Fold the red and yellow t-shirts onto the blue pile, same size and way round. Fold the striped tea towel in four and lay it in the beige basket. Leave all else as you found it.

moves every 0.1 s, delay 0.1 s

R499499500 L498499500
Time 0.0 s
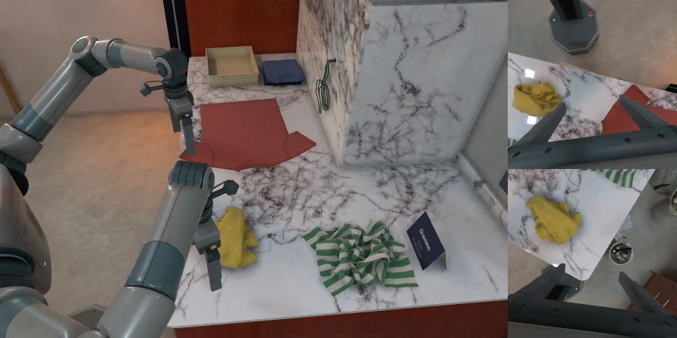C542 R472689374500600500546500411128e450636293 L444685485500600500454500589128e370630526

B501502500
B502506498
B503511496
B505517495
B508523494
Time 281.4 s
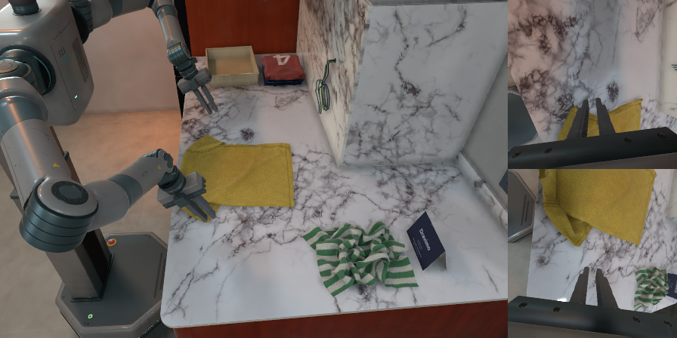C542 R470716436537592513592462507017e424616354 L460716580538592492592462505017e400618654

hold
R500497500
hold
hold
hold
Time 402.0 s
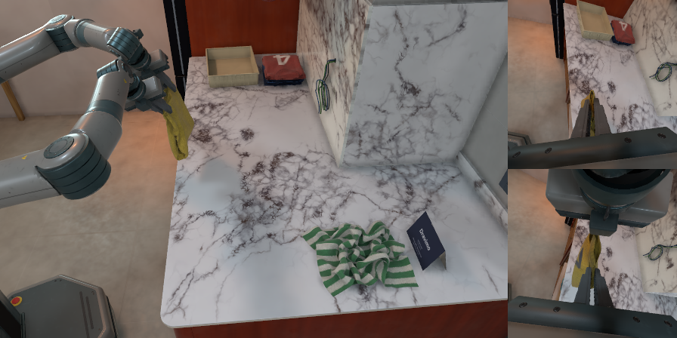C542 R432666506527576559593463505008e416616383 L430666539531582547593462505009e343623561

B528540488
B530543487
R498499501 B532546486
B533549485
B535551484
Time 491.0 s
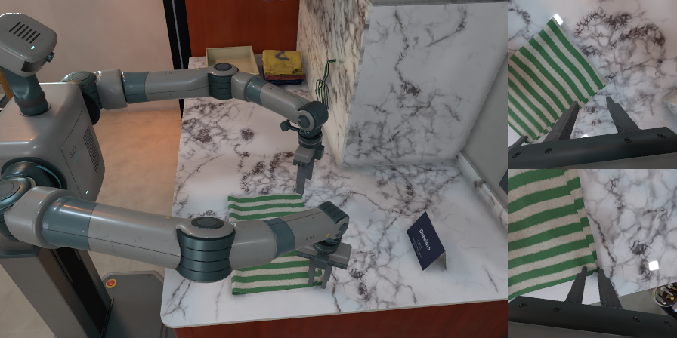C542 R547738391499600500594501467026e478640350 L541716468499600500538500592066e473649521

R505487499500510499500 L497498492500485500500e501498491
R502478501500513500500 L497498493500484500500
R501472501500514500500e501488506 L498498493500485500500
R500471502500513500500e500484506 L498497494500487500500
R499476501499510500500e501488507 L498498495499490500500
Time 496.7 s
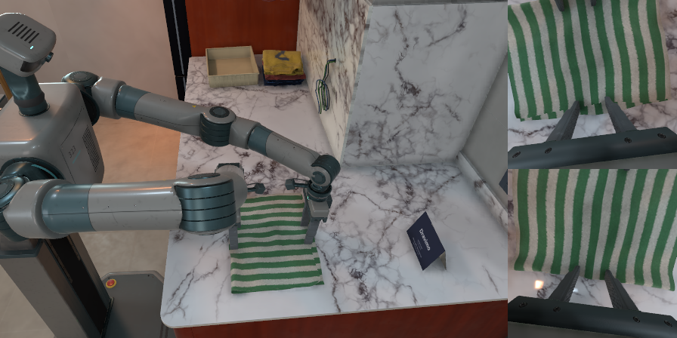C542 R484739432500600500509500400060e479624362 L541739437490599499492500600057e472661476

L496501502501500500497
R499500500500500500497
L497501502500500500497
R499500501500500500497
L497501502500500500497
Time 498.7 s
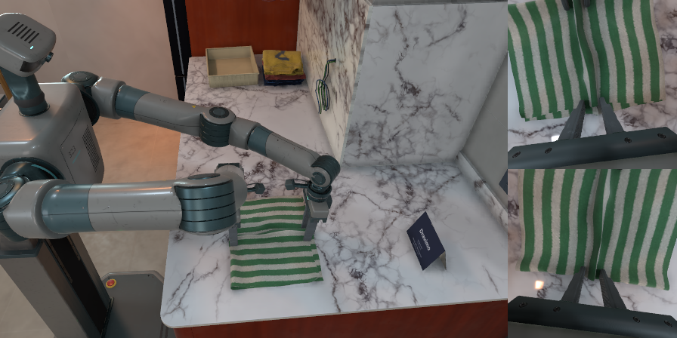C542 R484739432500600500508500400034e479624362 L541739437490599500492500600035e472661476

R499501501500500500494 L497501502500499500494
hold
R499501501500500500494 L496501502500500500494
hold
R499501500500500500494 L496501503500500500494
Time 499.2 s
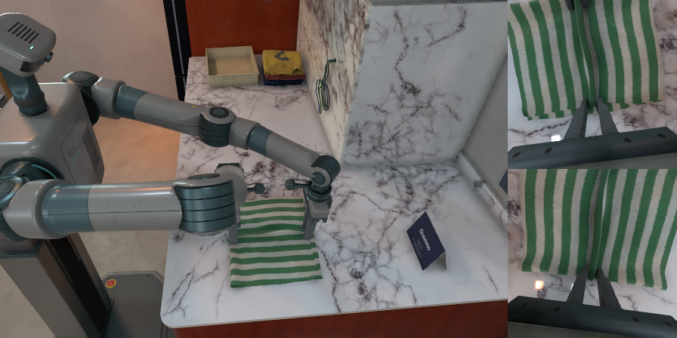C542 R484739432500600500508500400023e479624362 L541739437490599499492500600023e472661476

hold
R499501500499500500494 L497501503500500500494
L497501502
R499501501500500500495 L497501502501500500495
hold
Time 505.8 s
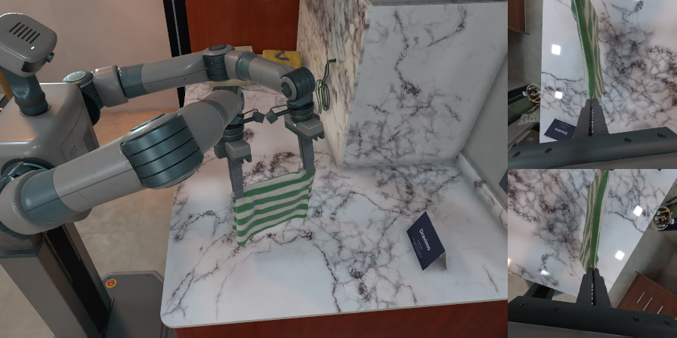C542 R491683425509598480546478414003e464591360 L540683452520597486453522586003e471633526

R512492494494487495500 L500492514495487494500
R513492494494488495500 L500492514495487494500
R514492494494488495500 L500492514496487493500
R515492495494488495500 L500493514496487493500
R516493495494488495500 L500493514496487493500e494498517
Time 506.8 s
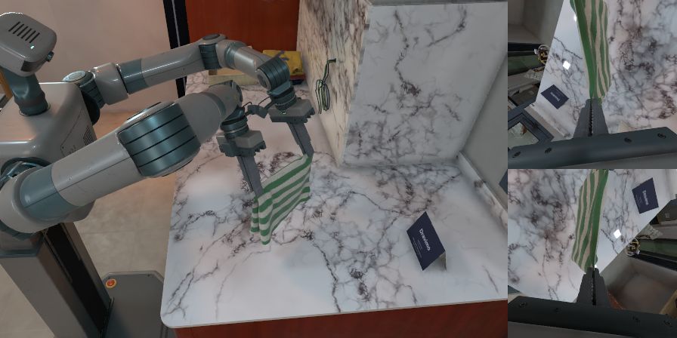C542 R505678421532590471569457442003e463588363 L541678464544589487431543559003e465633543

R516497497495490495500 L499497511496489494500
R513498498496492496500 L500498508497491495500
hold
R503499499 L499499501
hold
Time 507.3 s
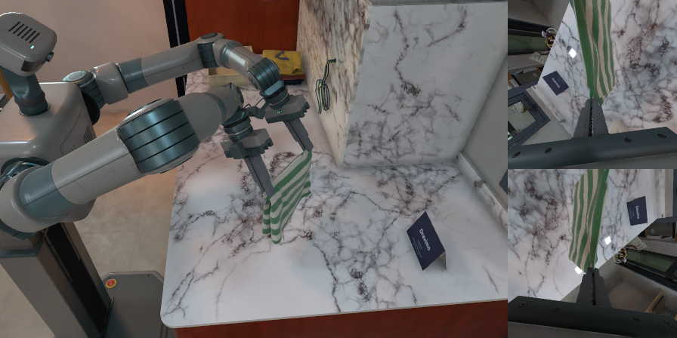C542 R511677420540586470573450453003e463588364 L541677468551585490427550547003e464634547

hold
hold
hold
hold
L500498498
hold
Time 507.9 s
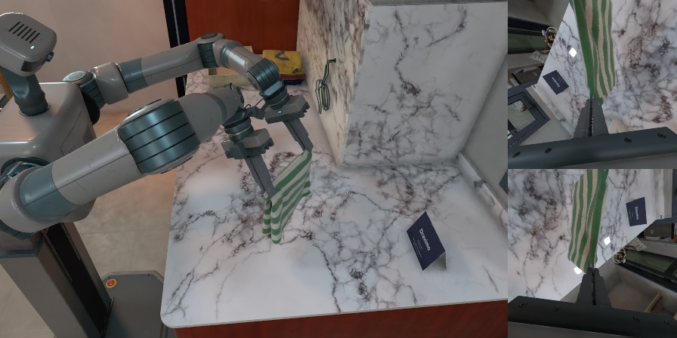C542 R511677420540586470573450453003e463588364 L541678468551585490427550547003e464634547

hold
hold
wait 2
B500501501
B497507504
B492518509
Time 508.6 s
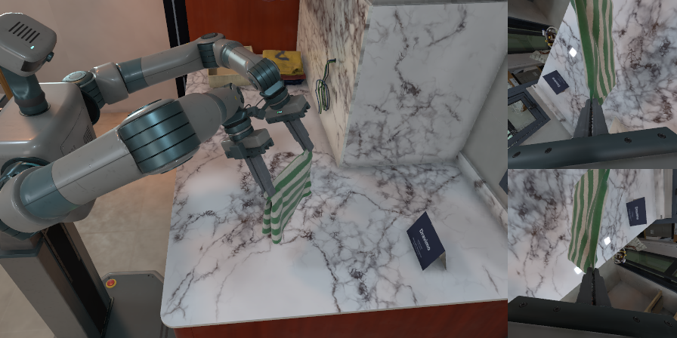C542 R511677420540587470573450453003e463588365 L542677468551585490427550547003e463634548

B487531515
B482541521
B478549526
B476555529
B475557530
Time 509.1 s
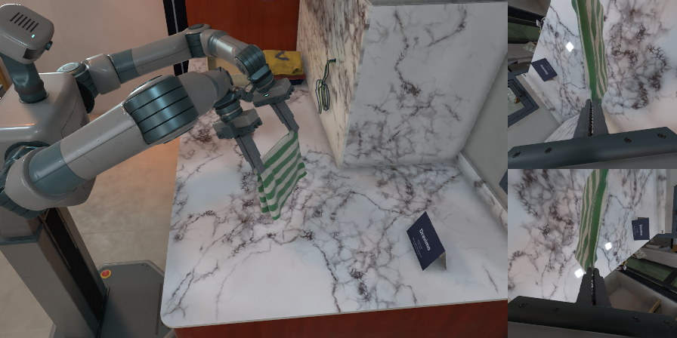C542 R501677452542586473576450459003e457588397 L528677502552585494424550541003e441634579

B475556530
B477553528
B480547525
B483539521
B487529516
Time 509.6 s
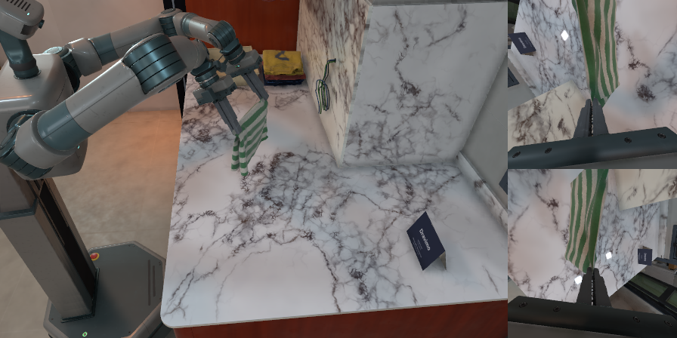C542 R484677495545586477580449467003e447588433 L506677547553585499420550533003e413634612

B493517509
B499507504
B504507507
B508515514
B512526523
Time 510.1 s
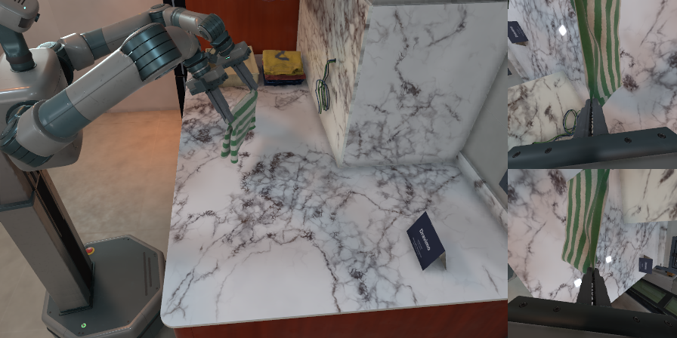C542 R481678506546587480581450470003e447588444 L501677559552585502419549530003e407634622

B516536532
B520545539
B523551544
B524556549
B525559552
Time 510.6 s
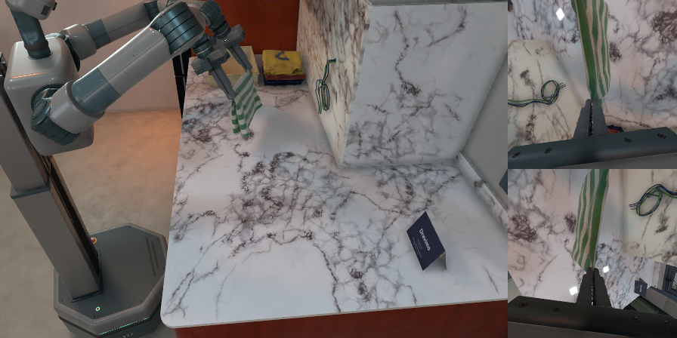C542 R480677554548586486585450482003e455588491 L492678610552585508415550518003e388634661

B526560554
B526560555
B526560554
B525557550
B522552546
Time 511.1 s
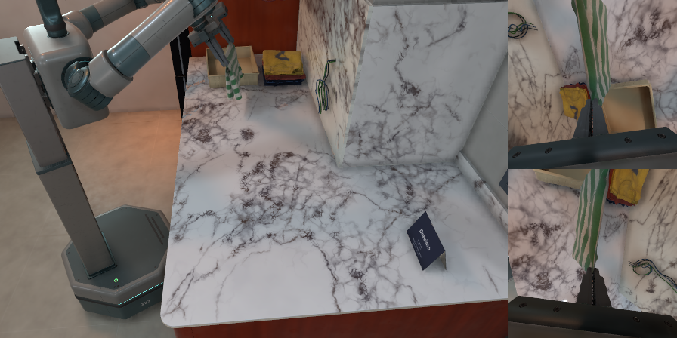C542 R467677620550586496586450499003e456588552 L467677676549585518413550501003e356634705

B519545541
B517537534
B513528526
B509519517
B505509508
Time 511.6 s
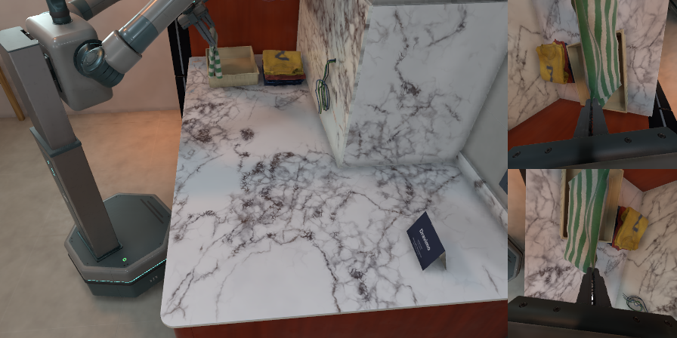C542 R451677660550586502586450510003e450588586 L444677716547585524414550490003e334634728

hold
hold
hold
R498499501500499500500
hold
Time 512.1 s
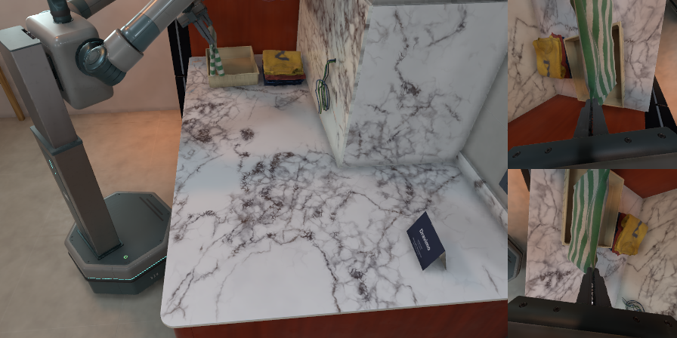C542 R451677661550586503586450511003e450588588 L444677717546585525414550489003e333634728

hold
hold
hold
hold
hold
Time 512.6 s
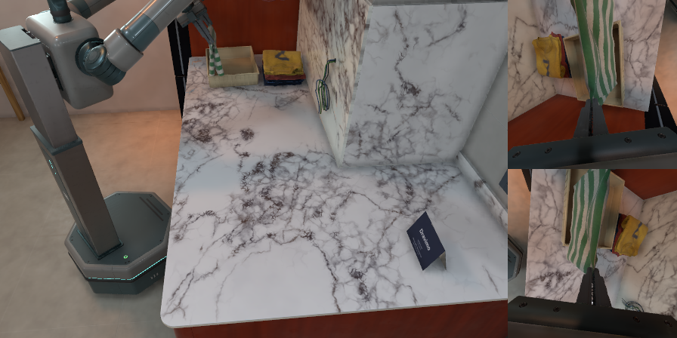C542 R451677662550586503586450511003e450588588 L444677718546585525414550489003e333634728

hold
hold
hold
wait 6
R505499503500500499500 L505499503
R512498508 L512498508501500499500
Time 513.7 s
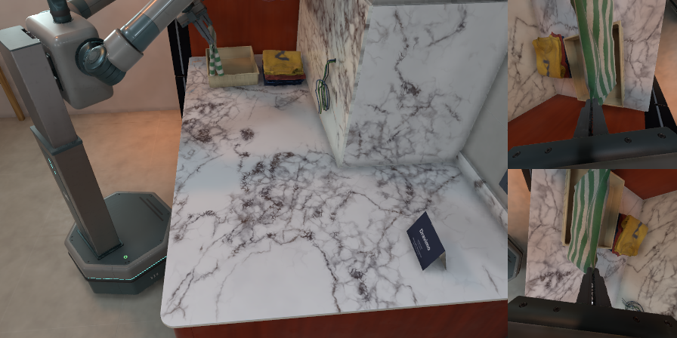C542 R451677662550586503586450511003e450588588 L444677718546585525414550489003e334634728

R521498514500500498500 L521498515501499497500
R528498519501500497500 L528498520502499496500
R532499522501500496500 L531499522502499496500
R532498522501500495500e499511514 L532498522502499496500
R531499521501500495500e498510515 L531498522503499496500
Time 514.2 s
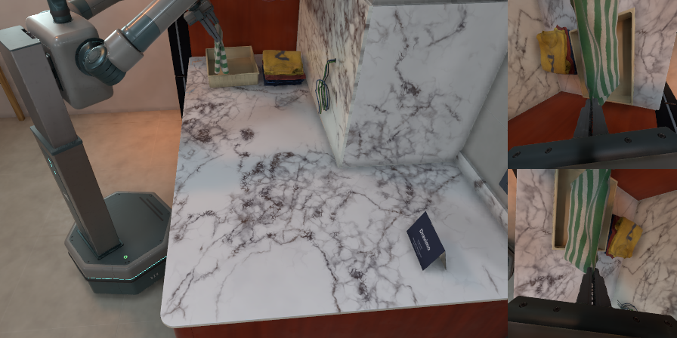C542 R461677670553585503584447511003e451592592 L454677725549583527416553489003e340636725

R530498521501500495500e498510515 L530498521503499495500
R530498522501500496500e499513515 L529499521503499495500
R530500522501500496500e499515517 L529500522502499495500
R530502523501499495500e498516518 L530501523502499495500
R530504522501499495500 L529503523502499495500
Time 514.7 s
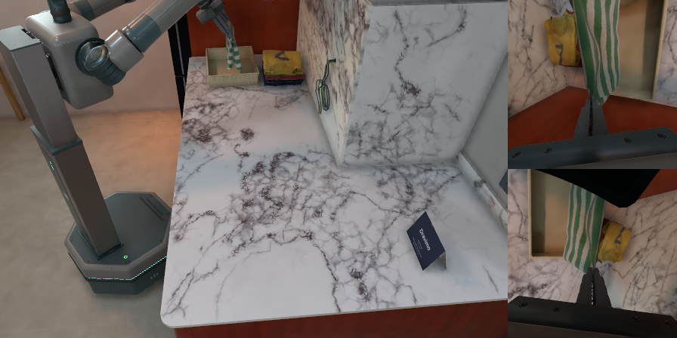C542 R474677679558582503581442510003e450596598 L467677735553579529419558490003e348638721

R526506519501499495500 L526506519502499495500
R521508514501500495500 L521508514502499495500
R515512508501500496500 L515512508e513509491
R510516503501500497500e501514509 L509515504501500497500
R506520501 L506520501
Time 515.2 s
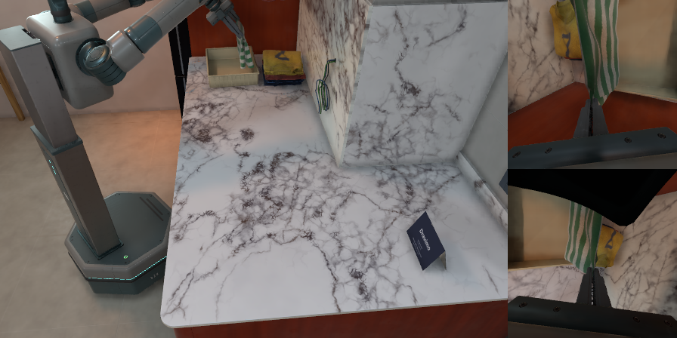C542 R484682687562578504577438510003e450603603 L477682743557576531423563490003e354642717

R504523500500500498500 L504523499
R504525500 L504525499500500499500
R506523500 L506523500501499498500
R507518500501499499500 L507518500
R509515499e508519502 L509515499
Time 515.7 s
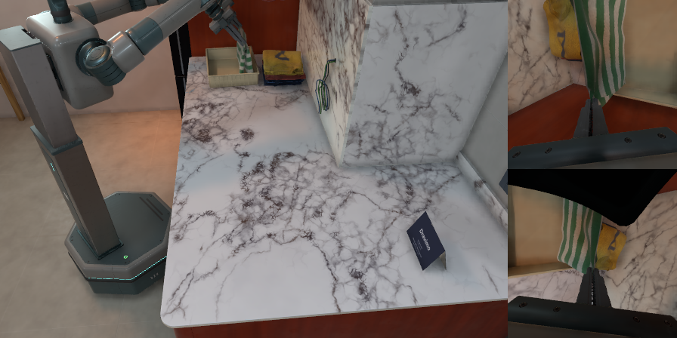C542 R487692687564577504576436510003e451608605 L480692743559574532424564490003e355648716

R511511499501500499500e510523501 L511511500500500499500
R513511500500500499500e509523502 L513510500500500499500
R516509501 L515509501
R517507501 L516507501
R515504501500500499500 L514504501501500499500
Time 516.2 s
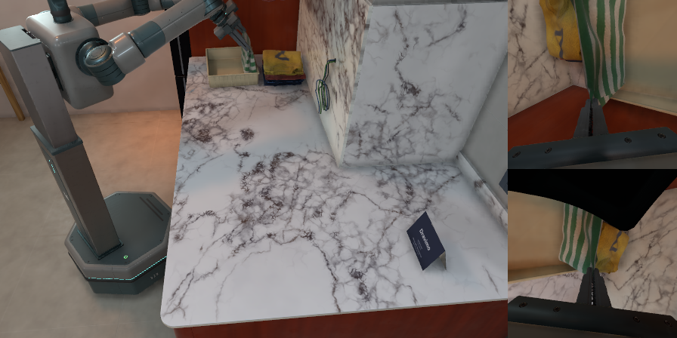C542 R493697688565576505576435510003e455615605 L486697744559574532425565490003e361650711

R512502500 L511501500
hold
L502499499500500499500
hold
hold
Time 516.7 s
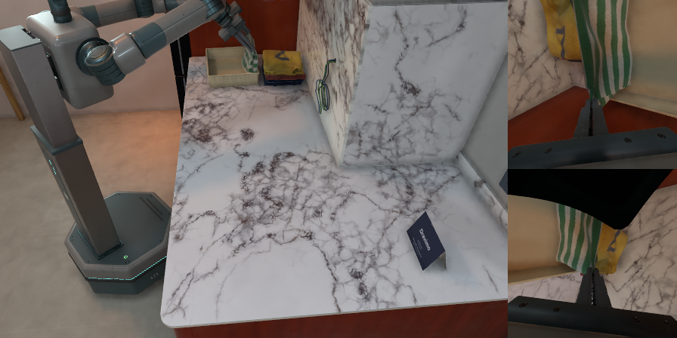C542 R497698688565576505575435510003e455616605 L490698744560573532425566491003e365651708

L498498499
hold
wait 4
R496500499 L495500499500500501500
R492502498500500502500 L491502498500500502500
R486504497500500503500 L486504498500500504500
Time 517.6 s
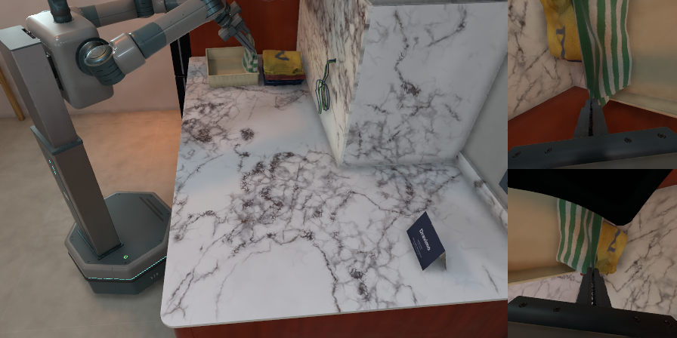C542 R496699688565576505575435510003e455617605 L489698744560574532425565491003e364651709

R482505497500500505500 L481505497499500505500
R478505497499500506500 L478505497499500506500
R477504497499500506500 L476504497499499506500
R477504497499500506500 L477504496499500506500
R478505496499500506500 L477505497499500506500
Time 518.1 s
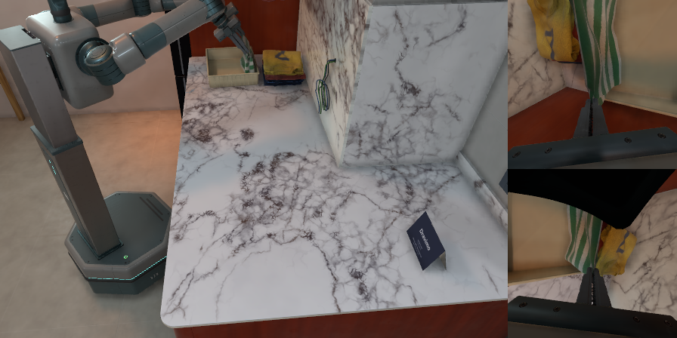C542 R488701687559581504580441510003e456617604 L481701743553578531420559490003e359651713

R479507496499500506500 L479507496499500506500
R481510496499500505500e499505503 L480509497499500505500
R482512497499500505500e499507504 L481512497500500505500
R482514497499500505500e499508505 L482514497500500505500
R482515497499500505500 L482515497500500505500
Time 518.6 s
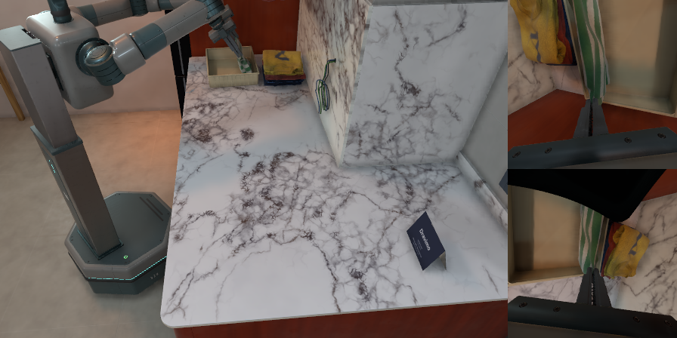C542 R480705686552585503585448511003e456618604 L473705742547583531415552490003e355652716

R482515497500500505500 L482515497499500505500
R483515497500500505500 L482515497499500505500e498504502
R483514497500500505500 L483515497499500505500e496502502
R483514497499500505500 L484514498500499505500e499503500
R484515497499500504500 L484514498499499504500
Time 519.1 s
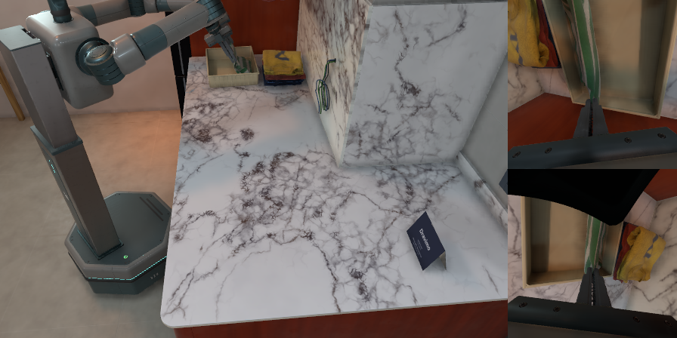C542 R473712685546589502588454511003e457621605 L466712741541586530412546489003e352653719

R486512498500500504500 L486512497499500504500
R489510498500500503500 L488510498500500503500
R494505498 L493505498500500502500
R497502498
hold
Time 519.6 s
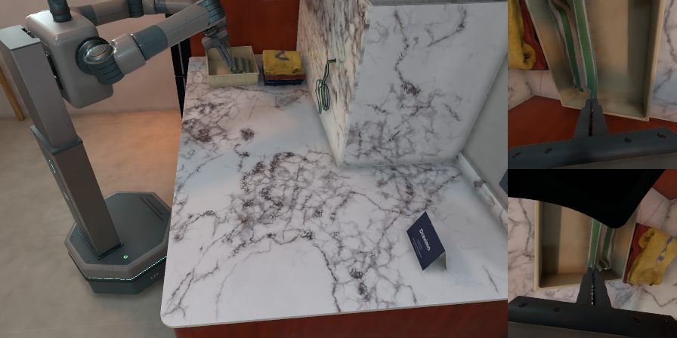C542 R469716685542591502590458511003e457623606 L462716741538588529410543489003e350655720

hold
R497501498 L497501499500500501500
R494504498500500501500 L494504498
R490507498500500502500 L490507498500500502500
R487510498500500503500 L486510498500500503500
R485511497499500503500 L485511498500500503500
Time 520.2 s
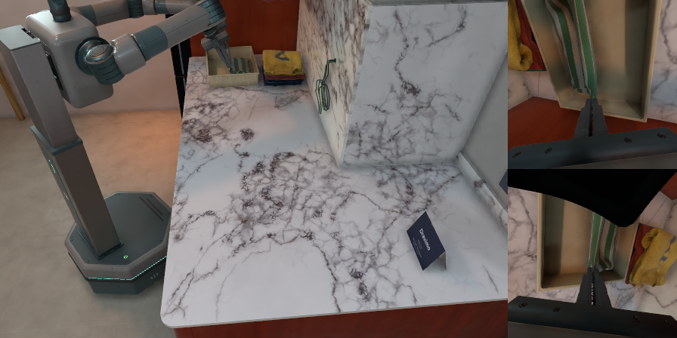C542 R467718684541591502591459511003e457624606 L460718740537588529410541489003e349656720

R485512497499500503500 L484512497500500504500
R485512497499500504500 L485512497500500504500
R485512497500500504500 L485512497
R485513497500500504500 L485512497499500503500
R485513497500500504500 L485513498499500504500
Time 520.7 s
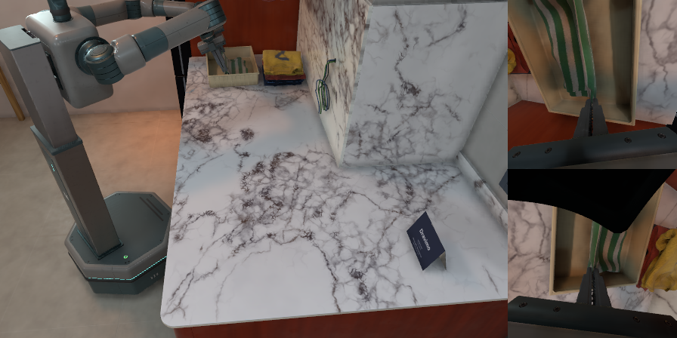C542 R461724684536593501592464512003e457628607 L454724740532590529408537489003e346658722

R485513498500500504500 L485513498499500504500
R486513498500500504500 L486514497500500504500e500504500
R487514497500500504500e498510505 L487514497500500504500
R488514497499500504500 L488513498500500505500
R490512497499500504500 L490512498
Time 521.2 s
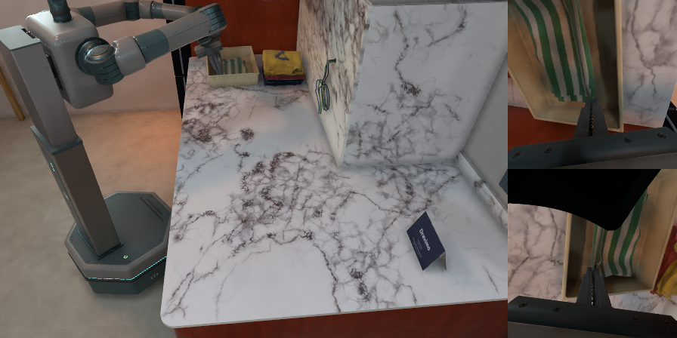C542 R455730683531595500594469512003e457632608 L448730739527592528406531488003e344660723

R493510498 L492510498499500504500
R496506499500500502500
R498502499
hold
hold
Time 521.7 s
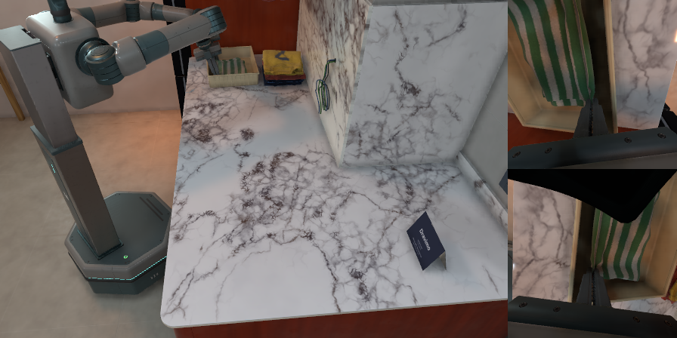C542 R453734683528596500595472512003e457634608 L445734739523593527405527488003e345661723

hold
R502495499501500499500 L502496500501500499500
R504491499501499498500 L504491500501500498500
R508485499502499497500 L508485500500500496500
R511481499502499496500 L511480501500500495500
R514477500502500495500 L513478501500500494500
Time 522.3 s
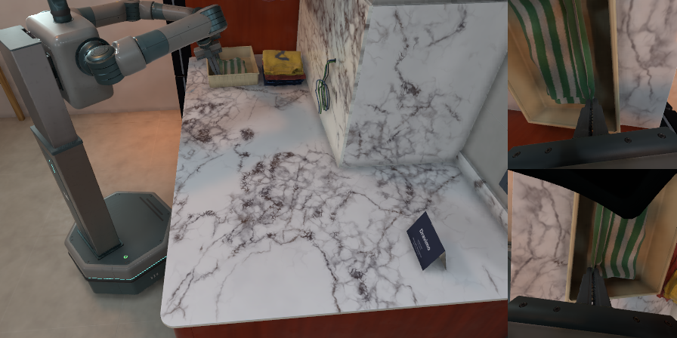C542 R455730683531595502594469512003e458631607 L448730739527592527406531488003e345659723

R514477500502500494500 L514477502500500494500
R515477500502499494500 L515477501500500493500
R516476500503499493500 L516476502500501493500
R517476500503499493500e499485496 L516476501500501493500e505492498
R518476500503499493500 L517475501500501493500
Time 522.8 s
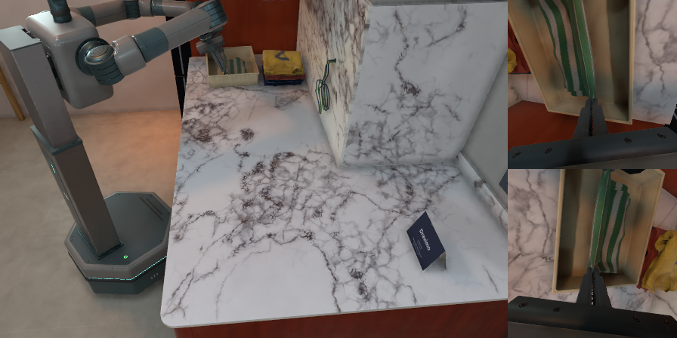C542 R462720684539592506591460512003e458625604 L455720740536590526409540489003e345657723

R519476501502499493500 L518475502500500493500
R519476501502499493500 L519476502500500493500
R519476501502500493500 L520476502500500492500
R519476501503499493500 L519476501500501492500
R519476501503499493500 L518476502500501492500
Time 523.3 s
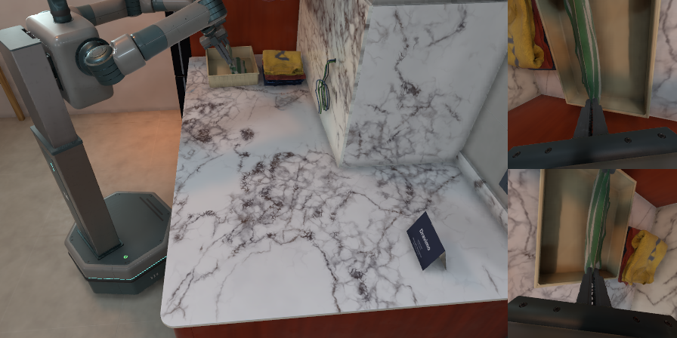C542 R470710685548587510586451511003e458619602 L463710741545586526413549489003e347654722

R518476501503499493500 L517476502500501493500
R517475501502499493500e498489496 L517475501500500493500
R517474501502499493500e498488496 L517473501500500493500
R517472501502499493500e498487495 L517473501500500493500
R516473500503499494500e499489495 L516473501500501493500
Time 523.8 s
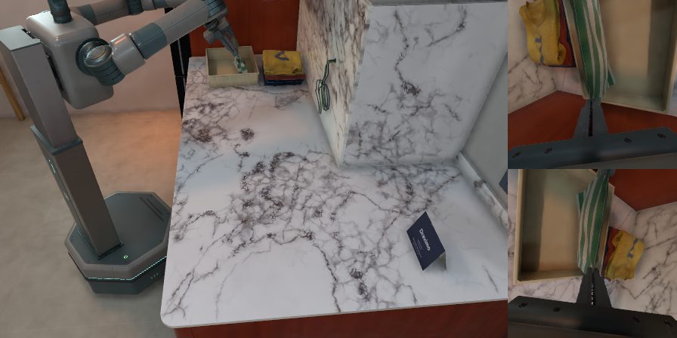C542 R478700686556582514581442511003e458613599 L471700742554581525419557489003e349651720

R516474500503499494500 L516474501500501493500
R516477500502499493500 L516476501501501493500
R516482501502499493500 L515482501501500493500
R515487501502499493500 L515487502500500493500e506498495
R515492501502499494500e501502499 L515492501500501494500e508501494
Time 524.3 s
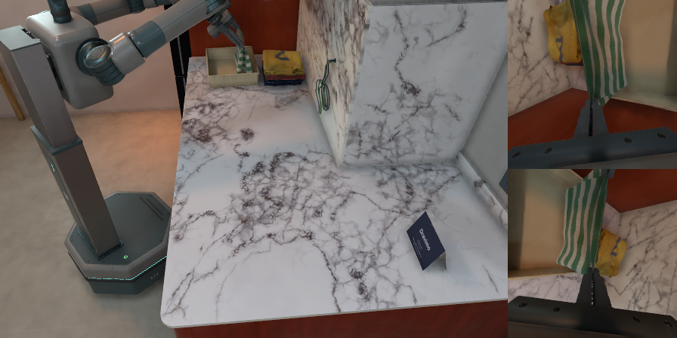C542 R485691686563575518575435510003e458609596 L478691743561575524424565490003e352649719

R515496500e502503500 L515495501500501495500
R515497500501499496500 L515498501500501496500
R514500500501499496500 L514500501500500496500
R514500501 L514500501500500496500
R514499501501500497500 L513499501501500496500
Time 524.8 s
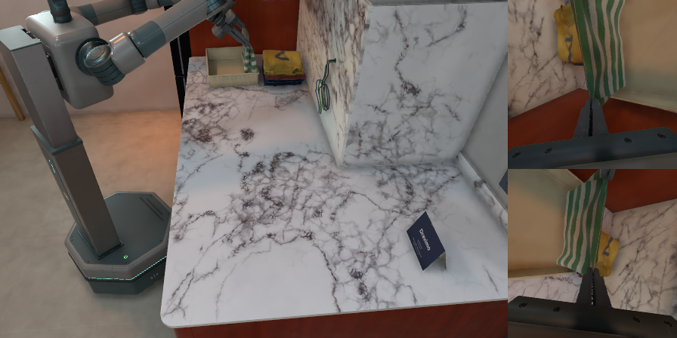C542 R492691687567571520571430510003e459610596 L485691744566571523428569491003e356650716

R514499500501500497500 L513499502501500496500
R513499500501500496500 L512499501501500496500
R511500500 L510499500
R508499500501500497500 L507500500500500498500
R504499499 L504499500500500498500
